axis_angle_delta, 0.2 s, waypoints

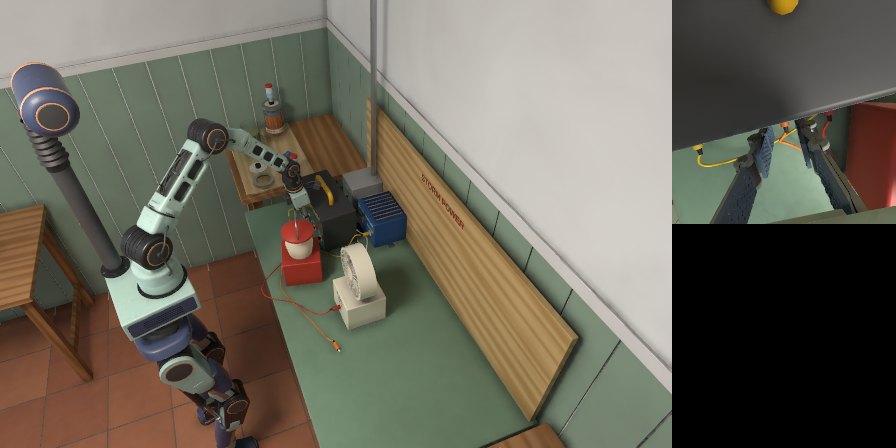R 601 142 896, 16 -2 -99, -16 -99 0, 30. Base. Camera 40 -1100 2149, 35 64 -69, 85 -53 -5

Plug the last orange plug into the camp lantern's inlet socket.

position: -1.0 -0.6 4.9; rotation: 0.87 -0.49 -0.02 0.6
base: 0.0 0.0 0.0
